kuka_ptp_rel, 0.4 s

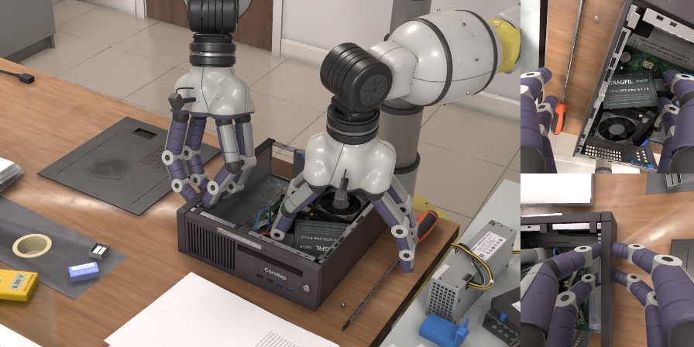R joints 78 -13 -59 28 55 -73 122, 998 122 81, 30 22 -93, 11 -98 -19, 10, tips 30 -18 233, 29 18 232, -29 21 233, -29 -7 232. L joints 79 22 -72 45 -105 96 -45, 925 374 49, -7 -2 -100, 40 -92 -1, 202, tips 30 117 234, 29 -115 234, -29 -116 235, -29 116 234. Torso joints 590. Camera 1924 924 930, -67 -50 -55, -61 79 2

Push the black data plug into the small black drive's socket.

R: GRIP(0.0)
L: SET_ring({ring_x 0.0, ring_y -1.0, ring_z -0.3})
